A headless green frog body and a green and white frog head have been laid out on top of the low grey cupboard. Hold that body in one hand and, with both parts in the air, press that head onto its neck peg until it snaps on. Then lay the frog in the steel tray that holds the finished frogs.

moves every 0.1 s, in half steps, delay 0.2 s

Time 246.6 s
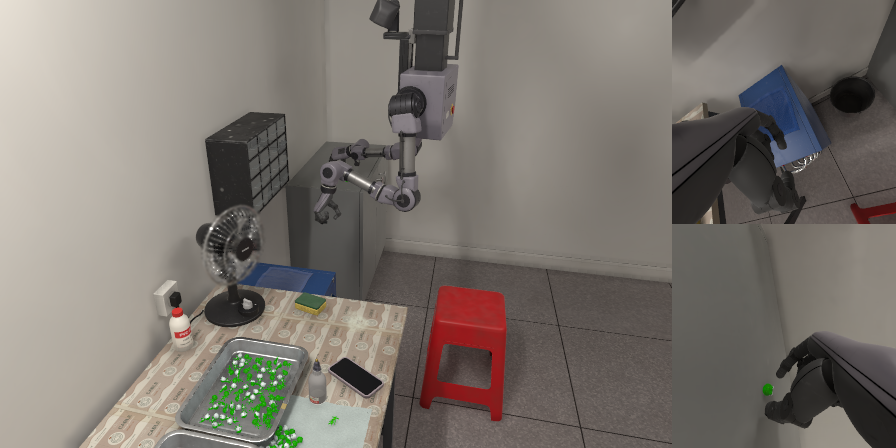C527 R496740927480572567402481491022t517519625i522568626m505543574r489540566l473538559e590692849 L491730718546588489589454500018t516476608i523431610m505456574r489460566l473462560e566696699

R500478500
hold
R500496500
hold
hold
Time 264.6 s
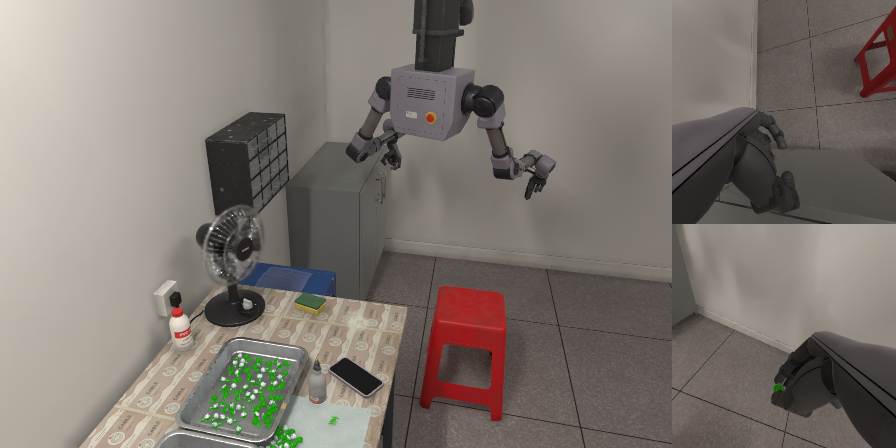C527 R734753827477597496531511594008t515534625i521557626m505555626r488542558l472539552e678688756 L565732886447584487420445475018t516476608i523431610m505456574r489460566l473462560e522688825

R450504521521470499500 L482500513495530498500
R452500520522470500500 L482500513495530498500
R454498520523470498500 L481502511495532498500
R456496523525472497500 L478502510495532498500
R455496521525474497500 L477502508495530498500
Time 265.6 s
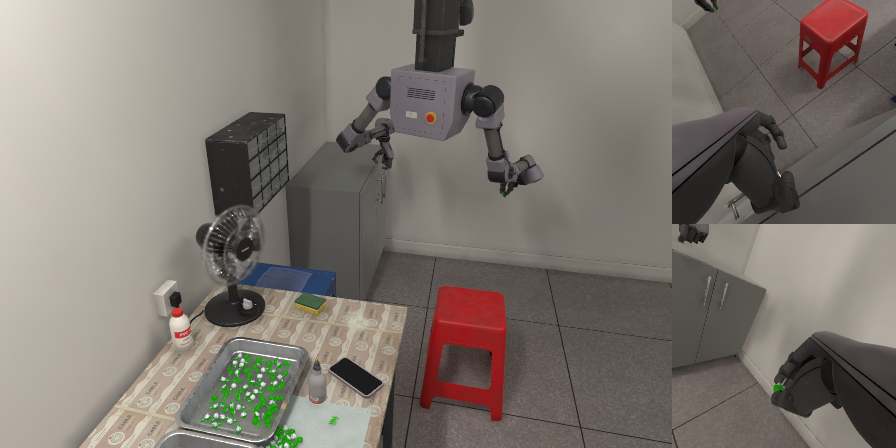C527 R709752840478594526476469592008t515534625i521558626m505555625r488542558l472539552e672691754 L554733892449585510419448529018t516476608i523431610m505456574r489460566l473462560e511678834

R461482521531482492500 L471506498491530495500
R463480520531484492500 L469506495491530495500
R463476520533486491500 L469506495489530496500
R465474519535488490500 L468504493489528496500
R467472520536488492500 L467504491488528494500
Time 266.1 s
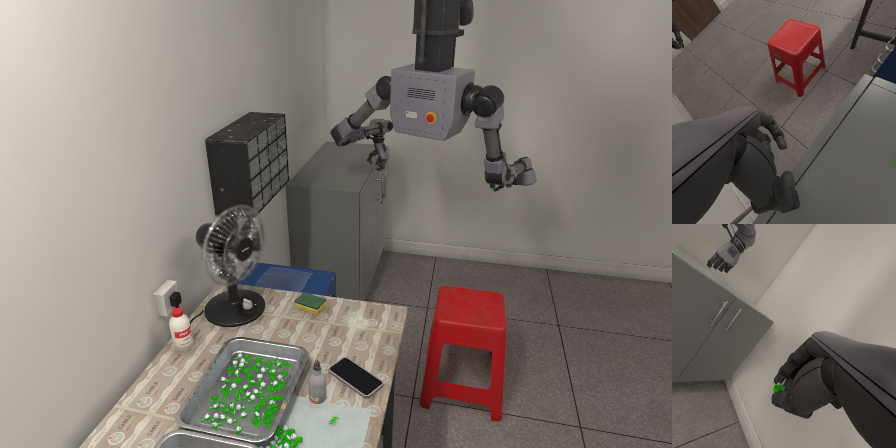C527 R698747847478585548458447574008t514534625i521557627m505555625r488542558l472539552e669693752 L547735892456588517430454554018t516476608i523431610m505456574r489460566l473462560e504671837

R467472520536490492500 L464504490488528494500
R469470519535492490500 L466506489488528493500
R472468515535496490500 L467504487488528493500
R476464514535498490500 L465502486488528493500
R477464513535500490500 L465502486488526493500
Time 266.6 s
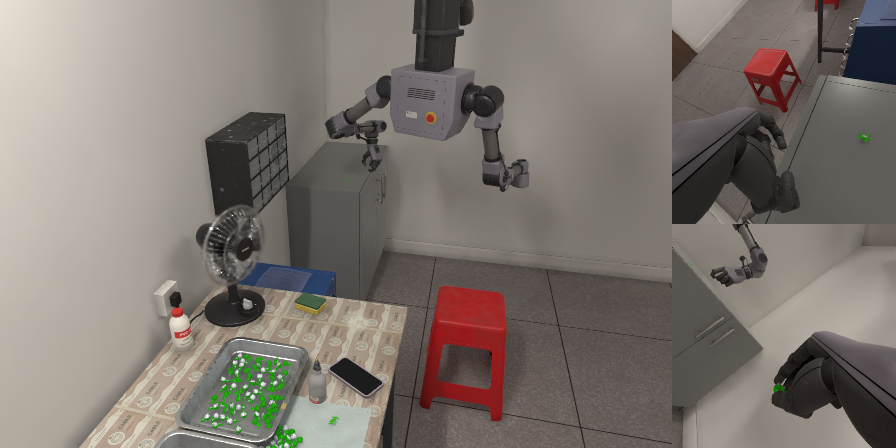C527 R689738853480567571446432549008t514534625i521557627m505555625r488542558l472539552e666694751 L538736890466592518445464576018t516476608i523431610m505456574r489460566l473462560e498663840

R477462513537500489500 L465502486487526491500
R481460511537502489500 L466500485486526489500
R483458510535506490500 L466498485486526489500
R485458510535508490500 L467496482486526489500
R486458507535508490500 L467494482486526489500
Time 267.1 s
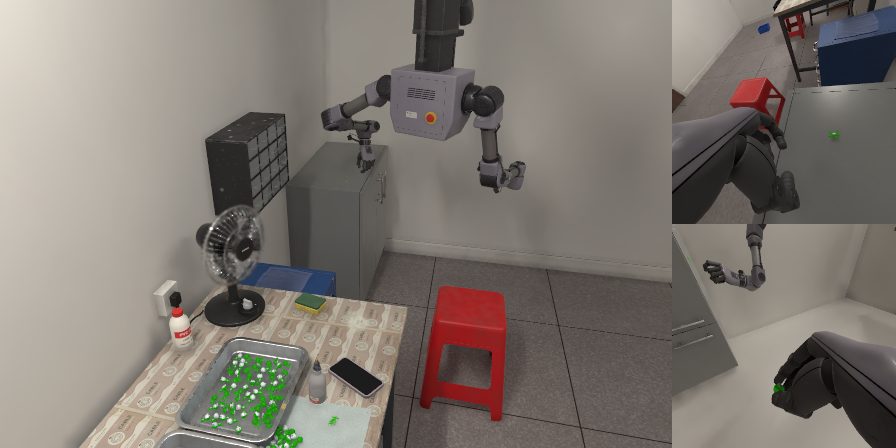C527 R683727858486541590439425525008t514534625i521557627m505555625r488542558l472539552e663695749 L529737886478596514465478591018t516476608i523431610m505456574r489460566l473462560e492654843

R491456504535510490500 L468494484487524486500
R493456503533512491500 L471492485486522484500
R494462501529512491500 L475492485487520486500
R497468499523512493500 L481492489490516489500
R500476500518510496500 L487494491494512492500
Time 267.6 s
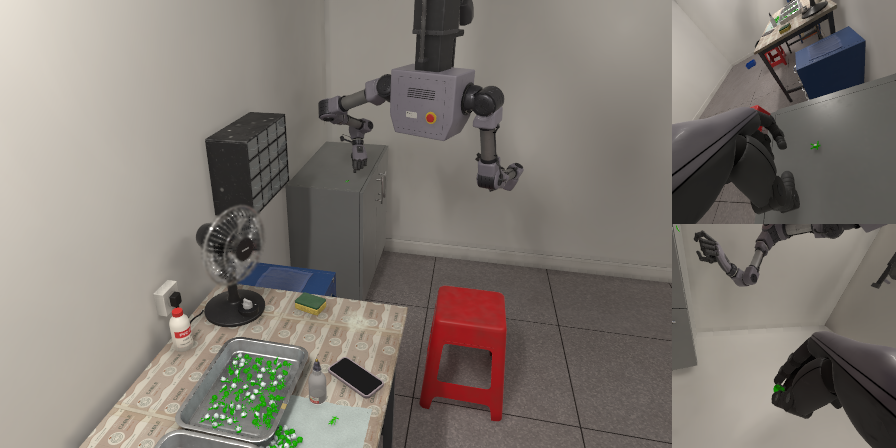C527 R680714860498511599433426507008t514534625i521557627m505555625r488542558l472539552e660696748 L521735881493600506485493599018t516476608i523431610m505456574r489460566l473462560e488643846

R500484500512506497500 L491496495495510494500
R500492500 L495498498
R502498499502500499500
R500500500
hold
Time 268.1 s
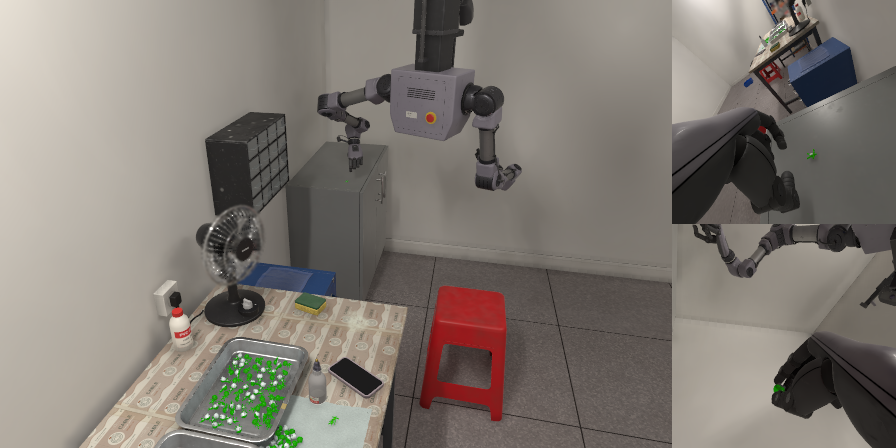C527 R680708860505497600430429502008t514534625i521557627m505555625r488542558l472539552e658696747 L518734879500600500496500600018t516476608i523431610m505456574r489460566l473462560e488639848

Rt502509497i499493497
hold
hold
hold
L489518490500498500500
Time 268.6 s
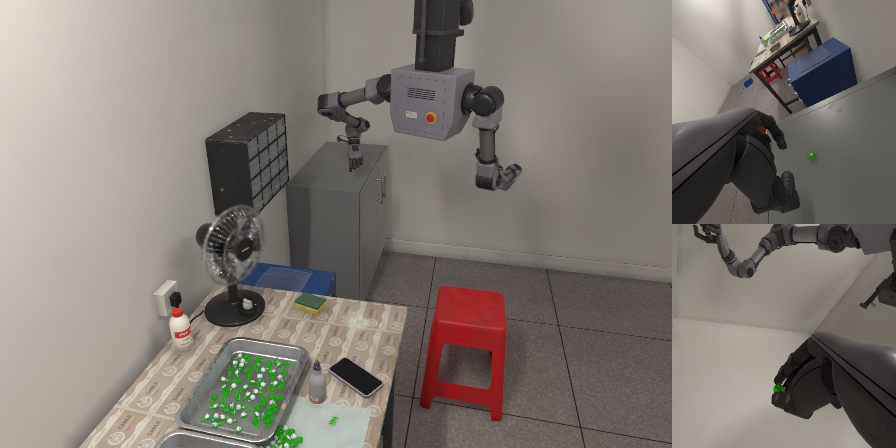C527 R680708860505497600430429501008t515533624i521557626m505555625r488542558l472539552e658696747 L518734879500600500496500600018t516476608i523431610m505456574r489460566l473462560e488639848

L479536479500496500500
L476542474500496500500
L479538479500496500500
L487532491
L496526497
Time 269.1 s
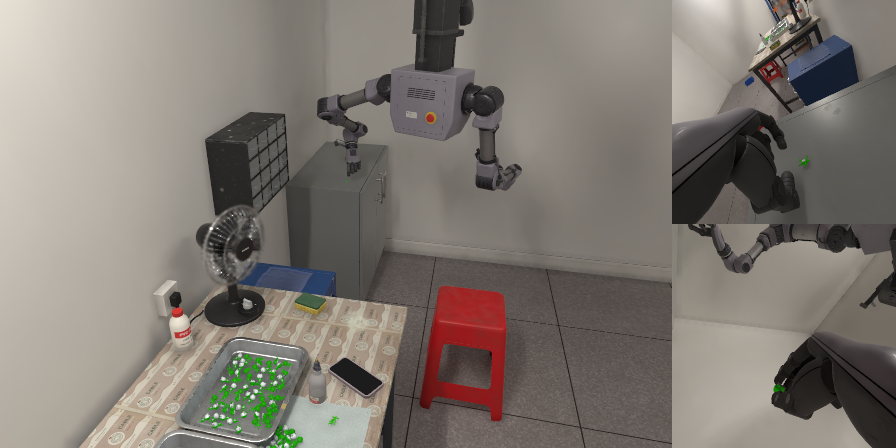C527 R680708860505497600430429501008t515533624i521557626m505555625r488542558l472539552e658696747 L514740875500600500494500600018t516476608i523431610m505456574r489460566l473462560e487643844

L502522499
L502518499
L500514500
L501512502
L500510500
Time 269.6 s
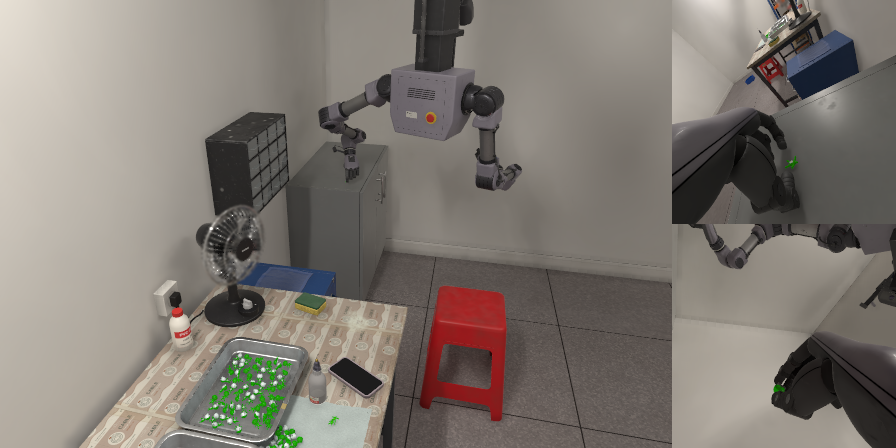C527 R680708860505497600430429501008t515533624i521557626m505555625r488542558l472539552e658696747 L513747874500600499493501600018t516476608i523431610m505456574r489460566l473462560e489653839

L500508500
hold
L500504500
hold
hold
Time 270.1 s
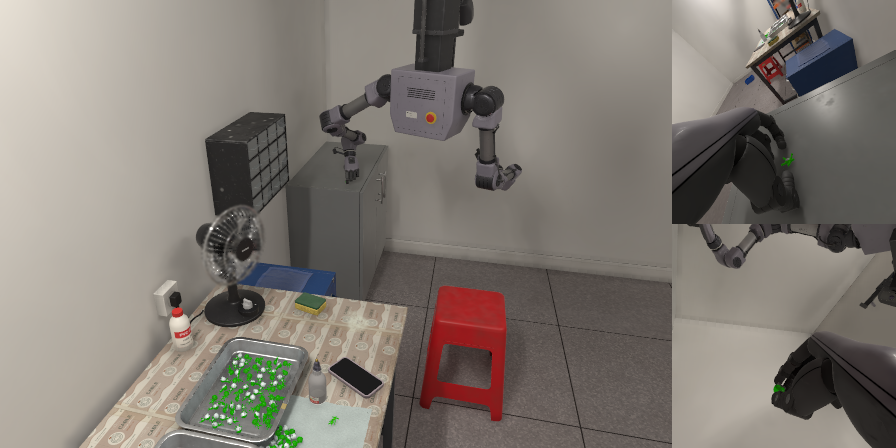C527 R680708860505497600430429501008t515533624i521557626m505555625r488542558l472539552e658696747 L513749874500600499493501600018t516476608i523431609m505456574r489460566l473462560e491656838

Lt500501500
Li500499501
Lt500501501
Li500499501
hold
L498500501
L498496501
Lt499501501
L498498501
L498502501t500500499
hold
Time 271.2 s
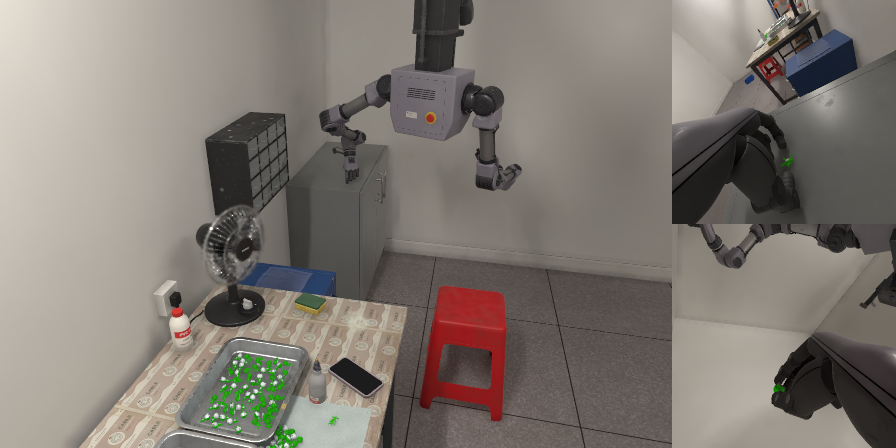C527 R680708860505497600430429501008t515533624i521557626m505555625r488542558l472539552e658696747 L513749874500600500493500600019t515477609i523430610m505456574r489460566l473462560e490655838

L500502500
hold
Li500501499
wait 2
Lt500497500i500503500
Lt500495500i500504500
Li500504500
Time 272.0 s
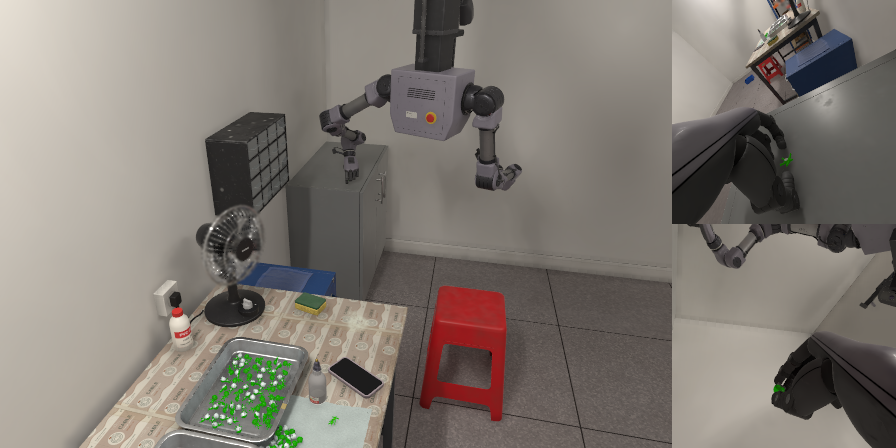C527 R680708860505497600430429501008t515533624i521557626m505555625r488542558l472539552e658696747 L512749874500600500493500600018t515477608i523431609m505456574r489460566l473462560e491656838

Li500504500
Li500504500
Lt500499500i500504500
Lt500498500i500504500
Lt500497500i500504500
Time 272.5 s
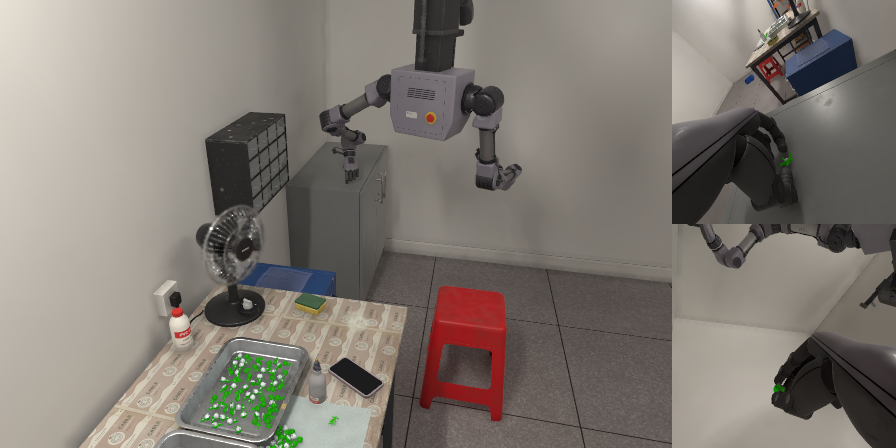C527 R680708860505497600430429501008t515533624i521557626m505555625r488542558l472539552e658696747 L512749874500600500493500600010t515472608i522437609m505456574r489460566l473462560e491656838

Lt500496500i500504500
Lt500496500i500504500
Lt500496500i500504500
Lt500497500i500504500
Lt500496500i500504500
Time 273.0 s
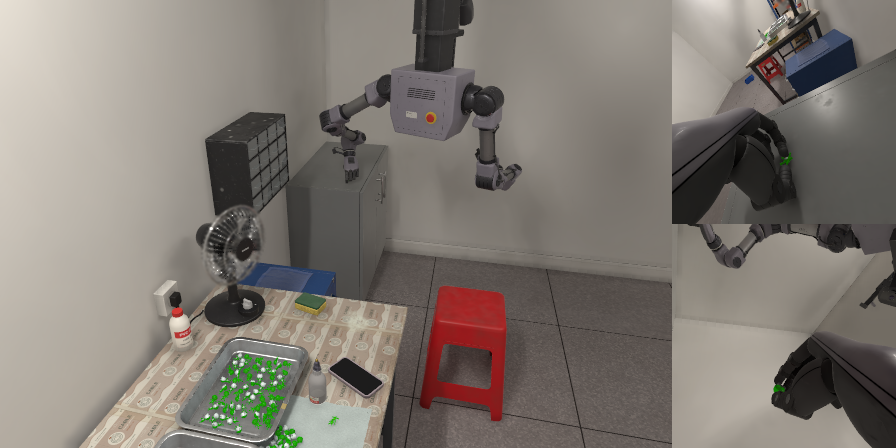C527 R680708860505497600430429501008t515533624i521557626m505555625r488542558l472539552e658696747 L512749874500600500493500600003t516468608i522443609m505456574r489460566l473462560e491656838

Lt500500499i500501500
Lt500500499i500501499m500500498r500500498l500500498
Lm500500497r500500497
Lt501498500i500502499l500500498
Lm500500498r500499498l500500498
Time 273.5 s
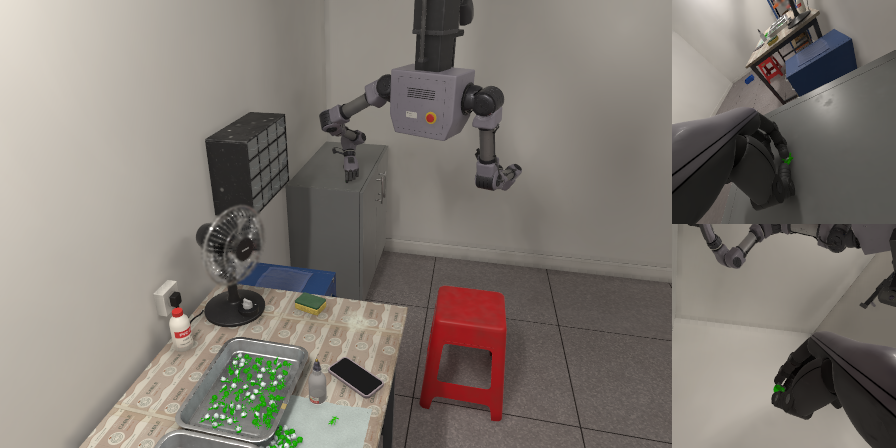C527 R680708860505497600430429501008t515533624i521557626m505555625r488542558l472539552e658696747 L512749874500600500493500600000t515466608i522446610m505456574r489460566l473462559e491655838

hold
hold
L500496500
L500492500
L500488500
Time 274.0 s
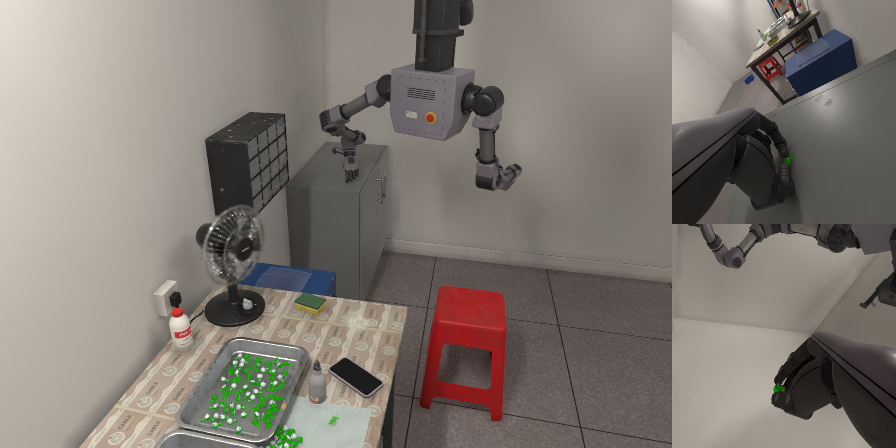C527 R680708860505497600430429501008t515533624i521557626m505555625r488542558l472539552e658696747 L512749874500600500493500600000t516466608i522446610m505456571r489459563l473462557e491656838

L499486498
L499482498
L500480500
L498474501
L500468500
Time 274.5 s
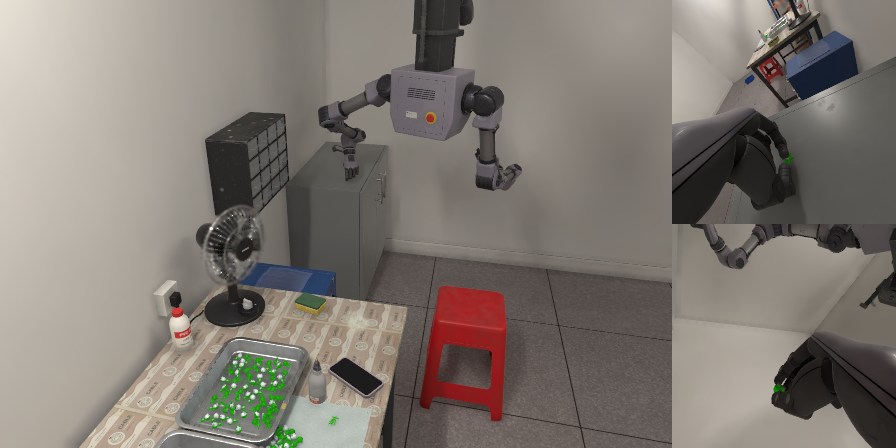C527 R680708860505497600430429501008t515533624i521557626m505555625r488542558l472539552e658696747 L512745874500600500493500600000t516466608i522446610m505456571r489459563l473462556e488650840

L501466502
L501466502
L498468501
L500476500
L502486499
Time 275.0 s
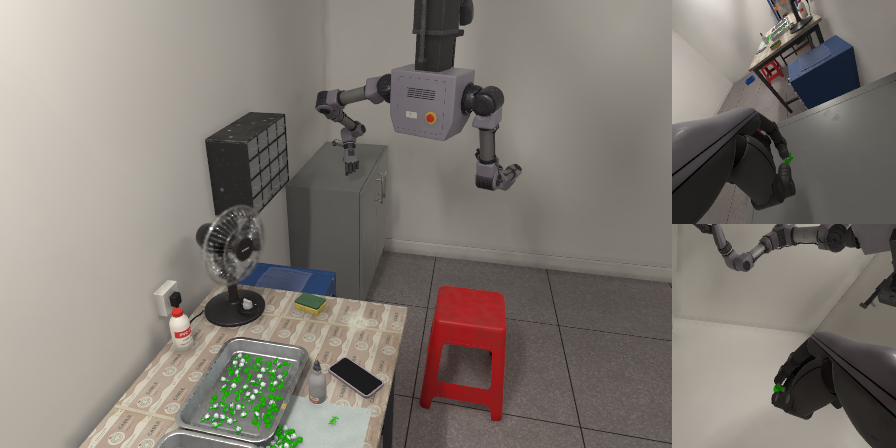C527 R680708860505497600430429501008t515533624i521557626m505555625r488542558l472539552e658696747 L512737874500600500493500600000t516466608i522446610m505456571r489459563l473462556e486633849

hold
hold
hold
hold
L514504502502496495500
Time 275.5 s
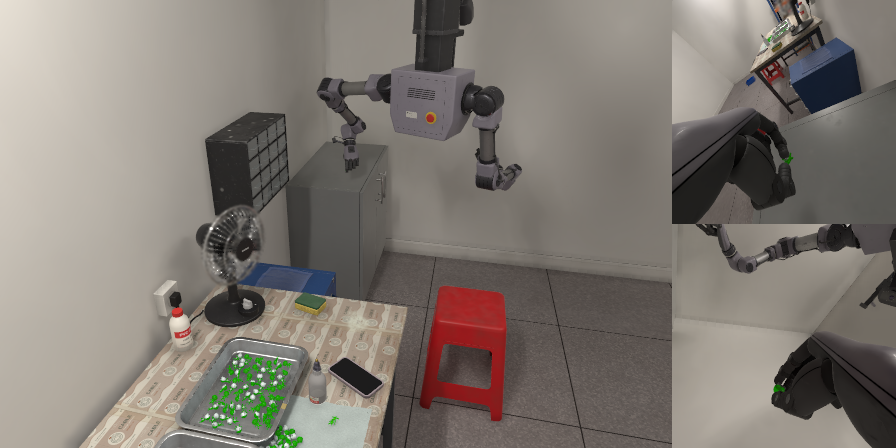C527 R680708860505497600430429501008t515533624i521557626m505555625r488542558l472539552e658696747 L512734874500600500493500600000t516466608i522446610m505456571r489459563l473462556e489623856

L532508502504490489500
L553510504506486484500
L570510507507482481500
L587510510507478477500
L598508511507478472500
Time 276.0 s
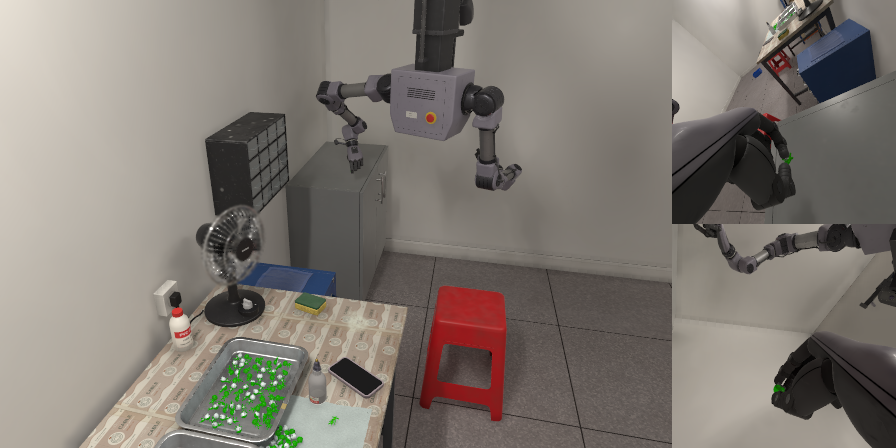C527 R680708860505497600430429501008t515533624i521557626m505555625r488542558l472539552e658696747 L521735875509600503484498599000t516466608i522446610m505456571r489459563l473462556e488626854

L603502516506478471500
L603496517504478471500
L602492518502480472500
L601488516502482472500
L599482517502482472500
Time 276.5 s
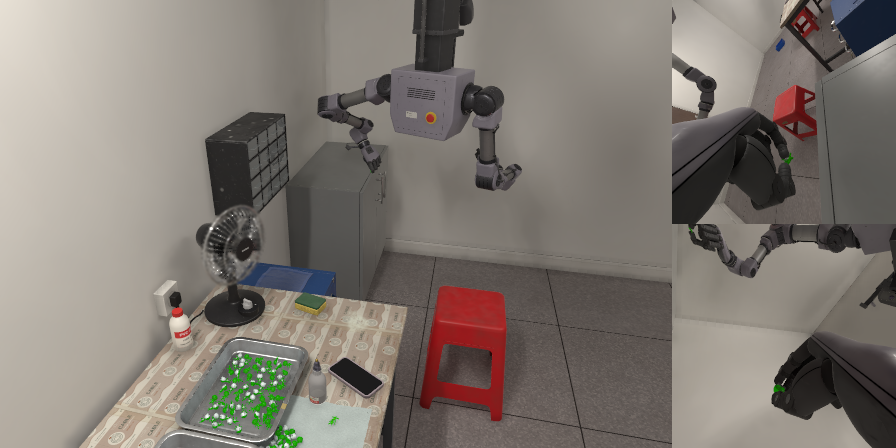C527 R680708860505497600430429501008t515533624i521557626m505555625r488542558l472539552e658696747 L549736879531594512464500593000t516466608i522446610m505456571r489459563l473462556e488641847

L600478519502482472500
L597474518501484473500
L599470517498484472500
L597468518498484472500
L595466519496484473500
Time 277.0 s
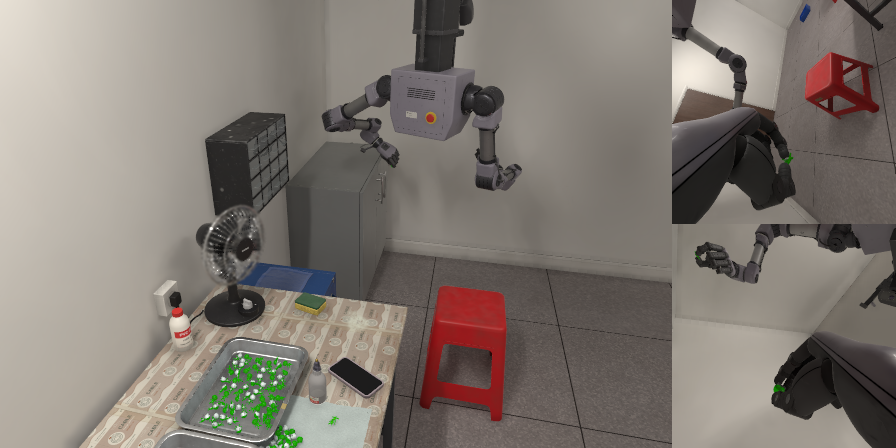C527 R680708860505497600430429501008t515533624i521557626m505555625r488542558l472539552e658696747 L577730884551584519451510586000t516466608i522446610m505456571r489459563l473462556e494656843

L594464517493484472500
L596462516491484471500
L594462515489484472500
L594462515486482471500
L590466513483482473500
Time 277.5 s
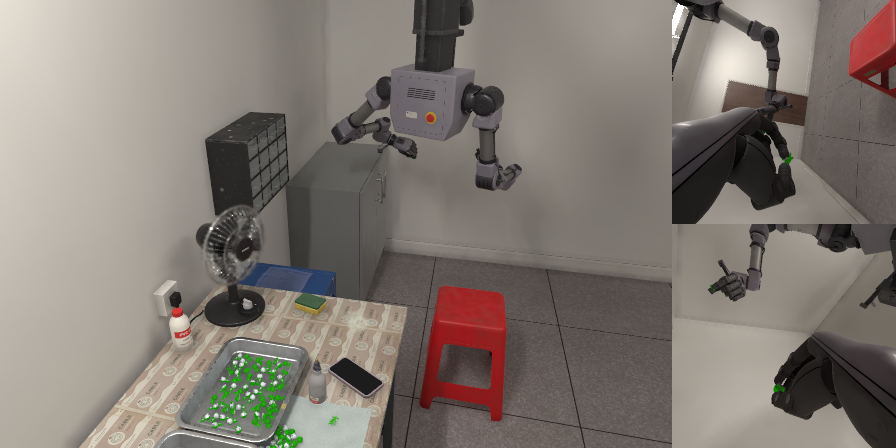C527 R680708860505497600430429501008t515533624i521557626m505555625r488542558l472539552e658696747 L604719889568570523443530577000t516466608i522446610m505456571r489459563l473462556e506671840

L588470509478484473500
L583478507475486476500
L580484504474486477500
L575490500473486480500
L572494497472488482500
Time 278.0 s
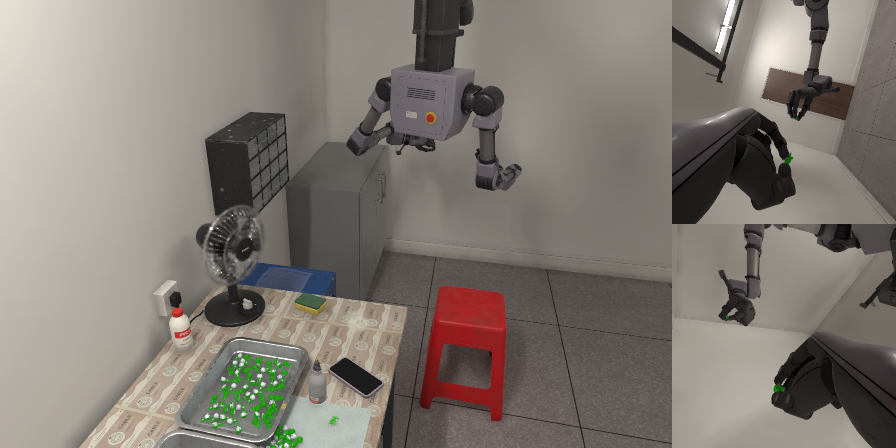C527 R680708860505497600430429501008t515533624i521557626m505555625r488542558l472539552e658696747 L628711892580557521443557559000t516466608i522446610m505456571r489459563l473462556e524684838

L574496494469488481500
L574500489467490482500
L573502485466492485500
L571502482466494485500
L574502478466496485500
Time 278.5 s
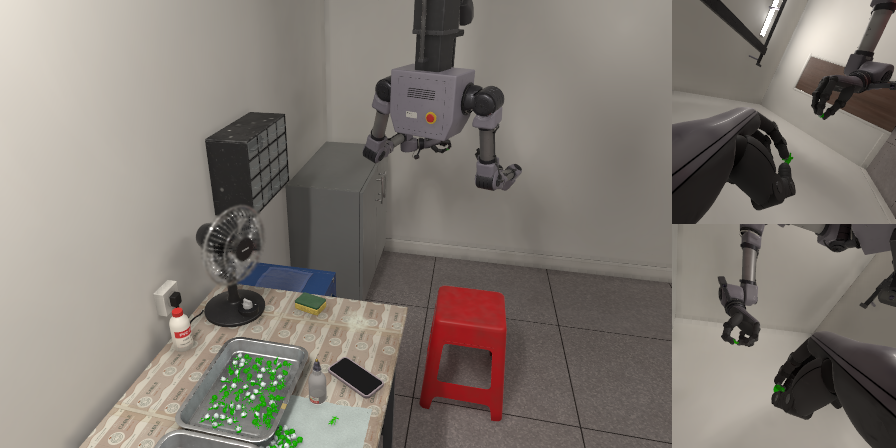C527 R680708860505497600430429501008t515533624i521557626m505555625r488542558l472539552e658696747 L649709890587548515450580534000t516466608i522446610m505456571r489459563l473462556e543692832

L574502474467498487500
L577498470465498488500
L576496469465498488500
L569494467471500490500
L557494471476502491500
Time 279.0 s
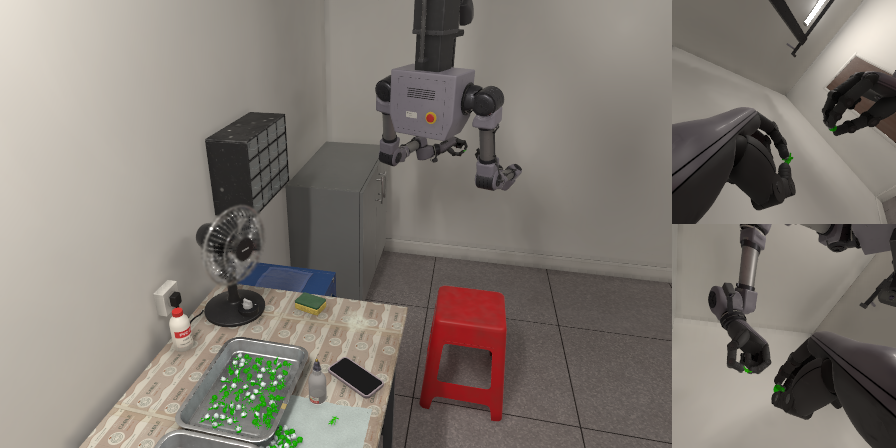C527 R680708860505497600430429501008t515533624i521557626m505555625r488542558l472539552e658696747 L670709882592539503461592503000t516466608i522446610m505456571r489459563l473462556e562695826

L543492478481502493500
L530494484487502495500
L515498490495500498500
L505500497497500499500
hold
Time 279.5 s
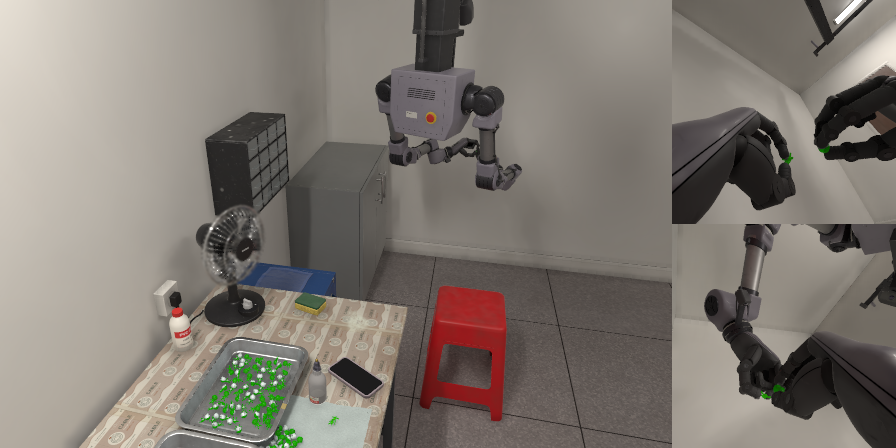C527 R680708860505497600430429501008t515533624i521557626m505555625r488542558l472539552e658696747 L682707876594533495467593487000t516466608i522446610m505456571r489459563l473462556e574695822

hold
hold
hold
B500500502
B500500508
B500500516
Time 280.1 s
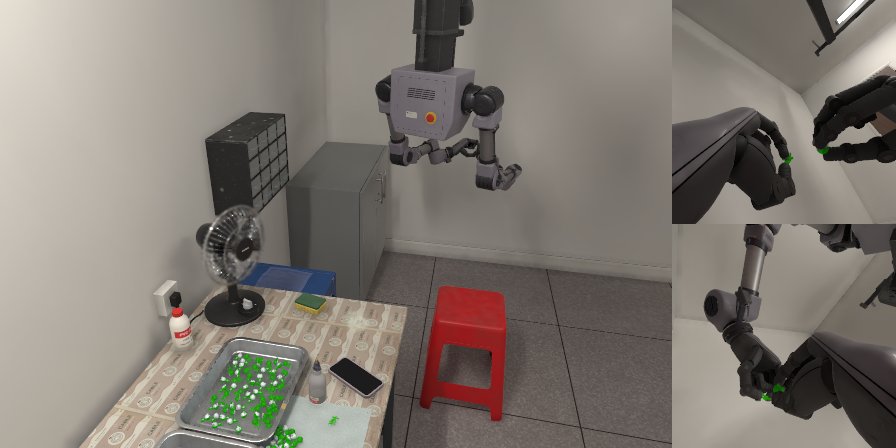C527 R680708860505497600430429501008t515533624i521557626m505555625r488542558l472539552e658696747 L683707876594532495467593486000t516466608i522446610m505456571r489459563l473462556e575694822

B500500525
B500500534
B500500542
Rt503509498 B500500549
B500500556
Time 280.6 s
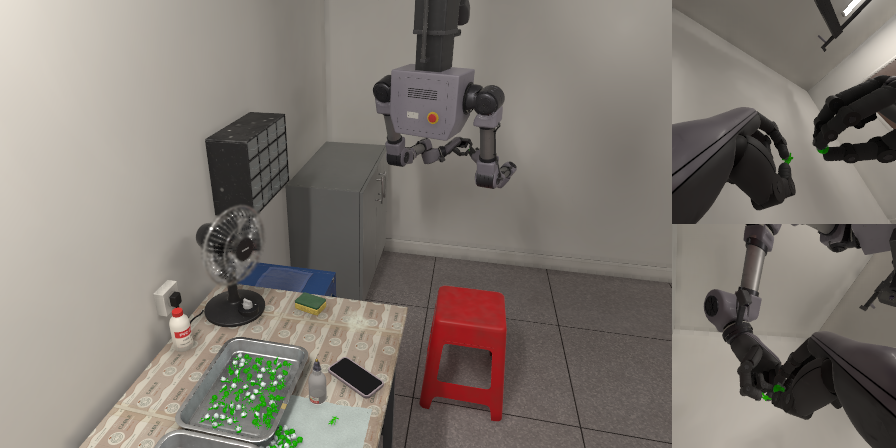C527 R671708867496497600430429495008t515533624i521557626m505555625r488542558l472539552e659696752 L672707883595532503469593483000t516466608i522446610m505456571r489459563l473462556e570694820

B500500562
B500500566
B500500571
B500500576
B500500578
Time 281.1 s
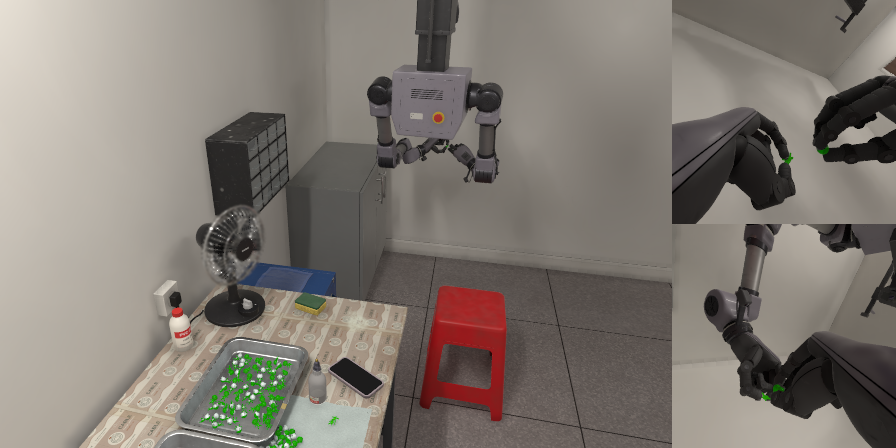C527 R645708882473497596433429479008t516533625i521557626m505555625r488542558l472539552e660696766 L642707898591532525473593476000t516466608i522446610m505456571r489459563l473462556e558694814

B500500582
B500500581
Rt501509498m500498500 B500500582
B500500580
B500500579
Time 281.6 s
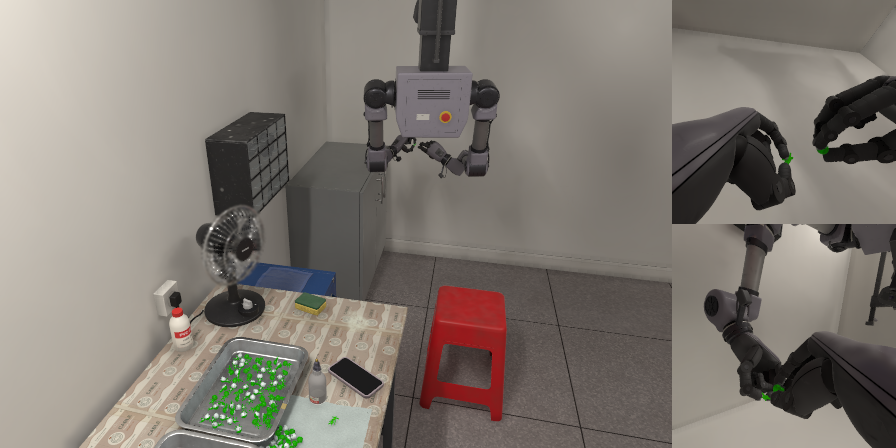C527 R607708892446497584442429460008t516533625i521557626m505555625r488542558l472539552e655696786 L599707906580532551481593469000t516466608i522446610m505456571r489459563l473462556e544694801

B500500576
B500500573
B500500570
B500500563
B500500559
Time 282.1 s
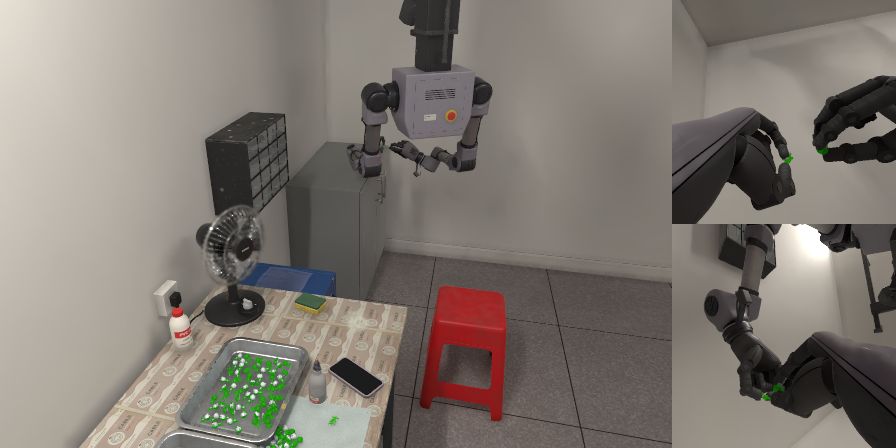C527 R568708889424497565456429445008t515533625i521557626m505555626r488542558l472539552e645696803 L557707901562532572491593465000t516466608i522446610m505456571r489459563l473462556e535694784

B500500551
B500500544
B500500537
Rt500509497m500498498 B500500529
B500500521
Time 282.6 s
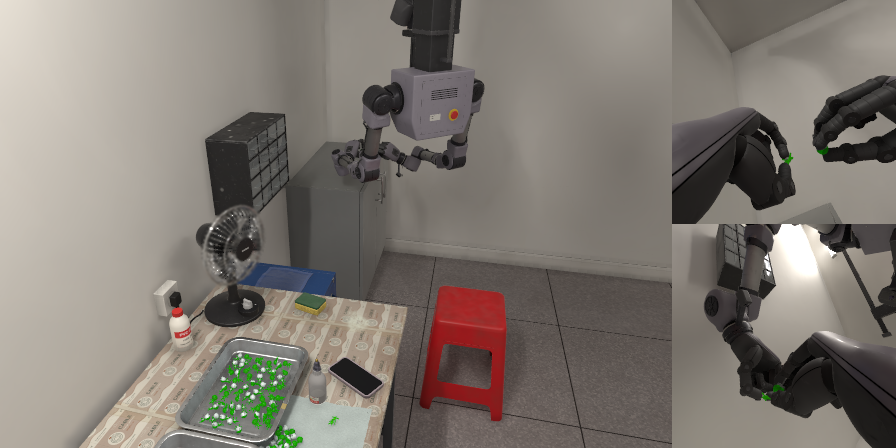C527 R544708882413497548468429437008t515533625i521557626m505555626r488542558l472539552e636696812 L531707891546532583498593464000t516466608i522446610m505456571r489459563l473462556e532694771

B500500511
hold
hold
hold
hold
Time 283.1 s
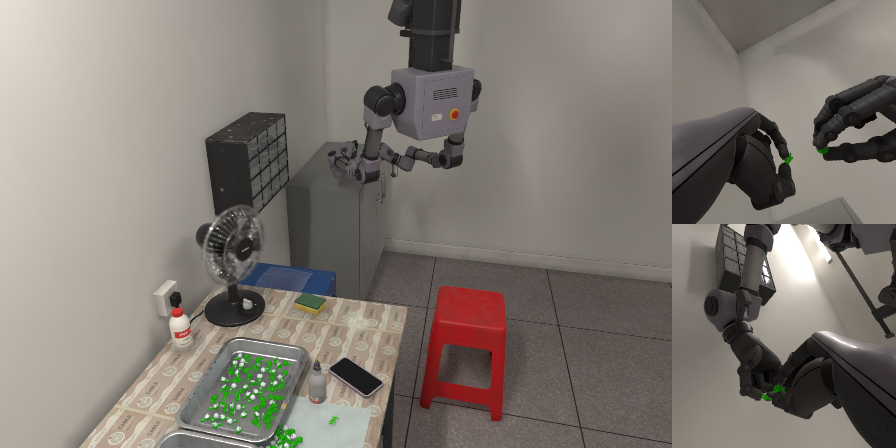C527 R537708879410497544471429436008t514533625i521557626m505555625r488542558l472539552e632696815 L524707887542532585500593464000t516466608i522446610m505456571r489459563l473462556e531694767

R491500504
R481498507
R479496508
R482498509
R487500506t503509498
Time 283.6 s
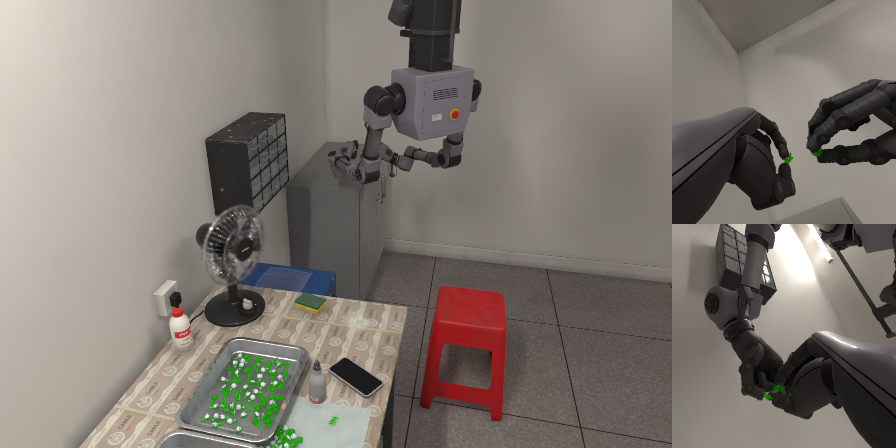C527 R535707880410497544471429436008t514533625i521557626m505555625r488542558l472539552e631696816 L524707887542532585500593464000t516466608i522446610m505456571r489459563l473462556e531694767

R489498505
R493498503
R495500503
hold
hold
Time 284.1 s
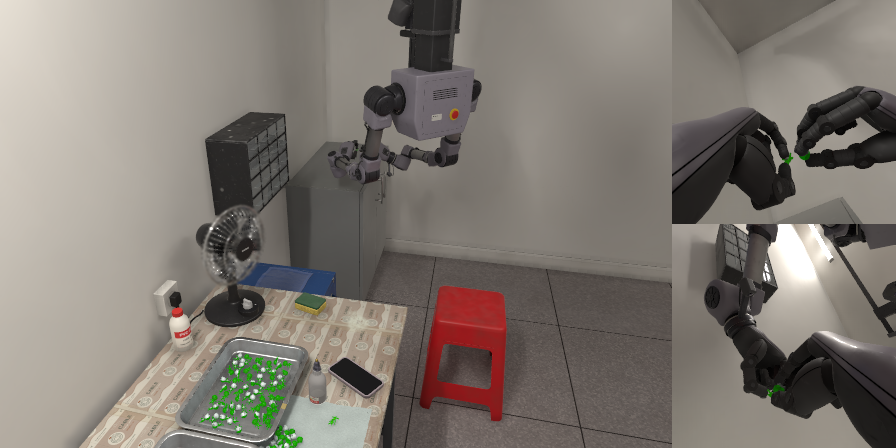C527 R532707881410497544471429436008t515533625i521557626m505555625r488542558l472539552e628695818 L524707887542532585500593464000t516466608i522446610m505456571r489459563l473462556e531694767

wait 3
R496498500498504496500
R494496501497506493500
R494496501497506493500
R496498502497506495500
R499498503498506496500
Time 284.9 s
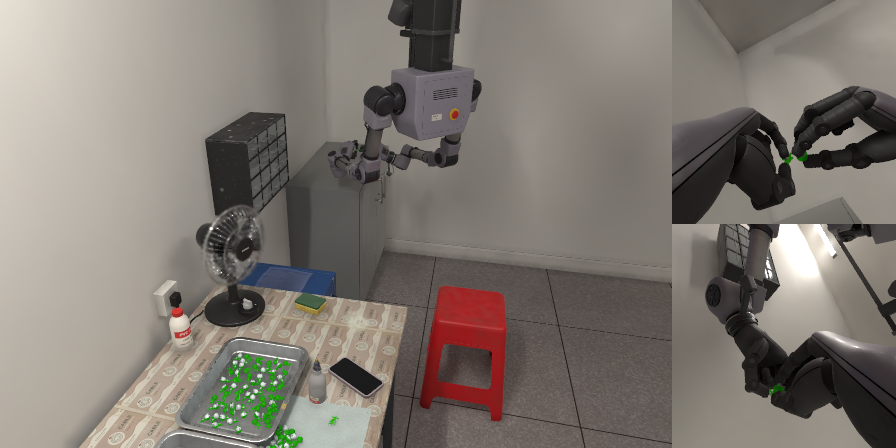C527 R531707882411500546468429437008t515533625i521557626m505555625r488542558l472539552e627695816 L524707887542532585500593464000t516466608i522446610m505456571r489459563l473462556e531694767

hold
hold
Rt501510497m500498500
hold
hold
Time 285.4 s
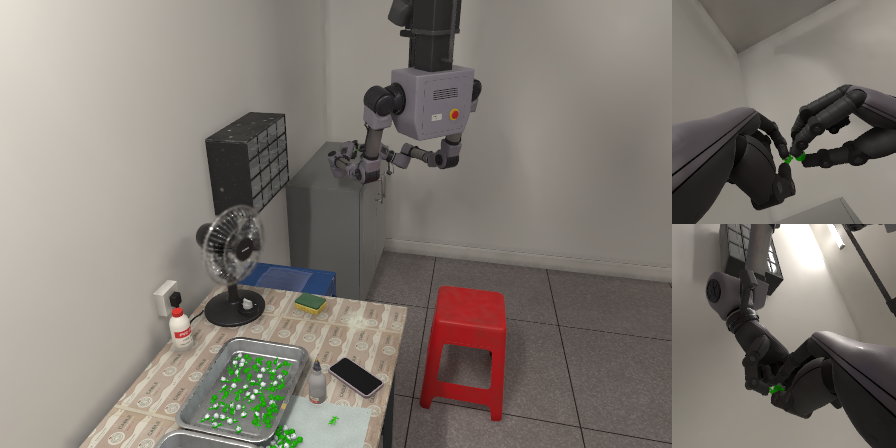C527 R531707882413503549464429440008t515533625i521557626m505555625r488542558l472539552e627696813 L524707887542532585500593464000t516466608i522446610m505456571r489459563l473462556e531694767

R497500499
hold
R498500501
R498500501
R496500502
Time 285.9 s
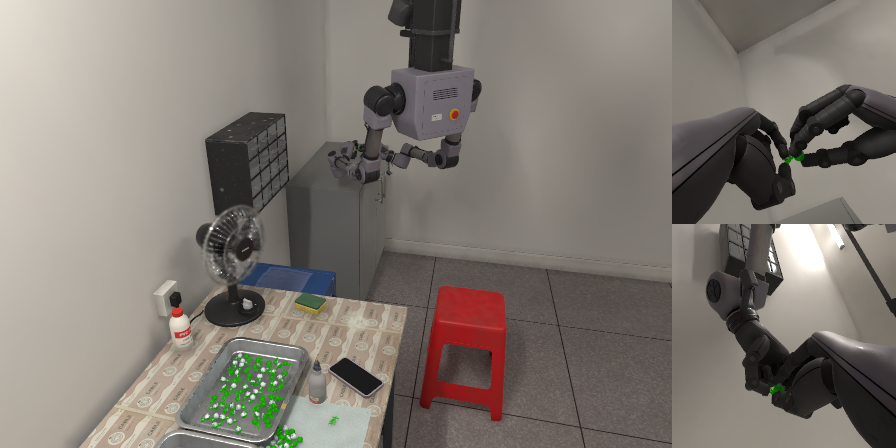C527 R530707882413503549464429440007t514534625i521557626m505555626r488542558l472539552e627696813 L524707887542532585500593464000t516466608i522446610m505456571r489459563l473462556e531694767

R496500502
R496500502
hold
R496500502
R496500502
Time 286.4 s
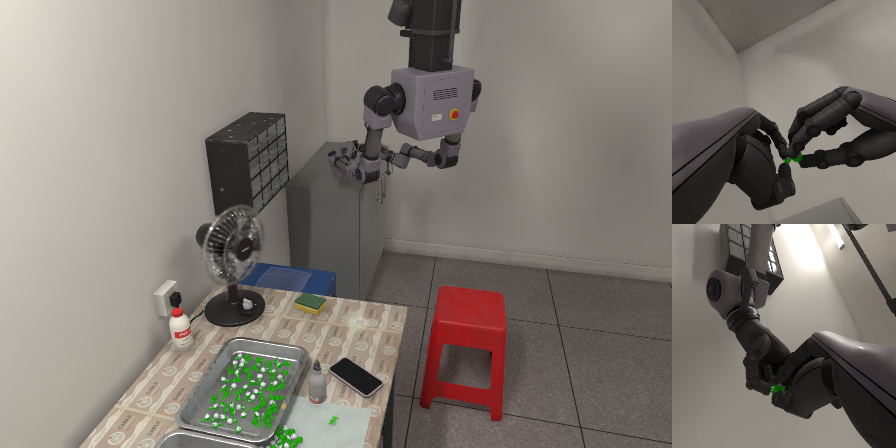C527 R530707882413503549464429440007t514534625i521557626m505555626r488542558l472539552e626696814 L524707887542532585500593464000t516466608i522446610m505456571r489459563l473462556e531694767

R496500502
R496500502
hold
hold
R500500500
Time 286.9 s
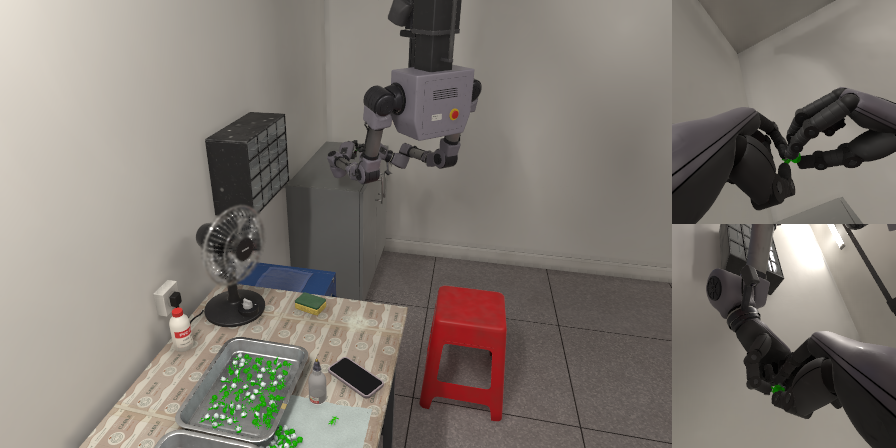C527 R529707883413503549464429440007t514534625i521557626m505555625r488542558l472539552e626696815 L524707887542532585500593464000t516466608i521446610m505456571r489459563l473462556e531694767

hold
R500500500
R502500499
hold
hold
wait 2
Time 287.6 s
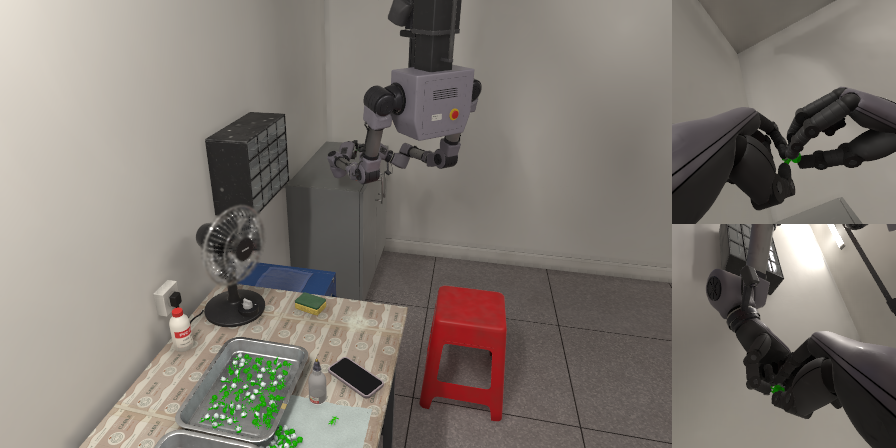C527 R529707883413503549464429440007t514534625i521557626m505555626r488542558l472539552e626696814 L524707887542532585500593464000t516466608i521446610m505456571r489459563l473462556e531694767

hold
Rt502509498m500497498 Lt500499500
Lt500499500i500501500
Lt500501500i500499500
hold
Lt500502500i500498500
Lt500502500i500498500
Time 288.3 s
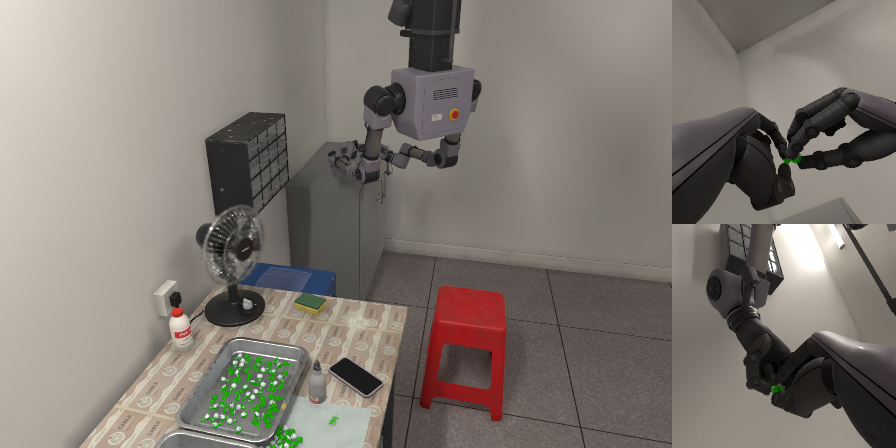C527 R529707883413503549464429440008t515533625i521557626m505555625r488542558l472539552e626696814 L524707887542532585500593464000t515466608i522445610m505456571r489459563l473462556e531694767

Lt500505500i500494500
Lt500508500i501490500m500500502r500500502l500500502
Li501491500m500500503r500501502
Lt500503500r500501502l500500502
Lr500500502
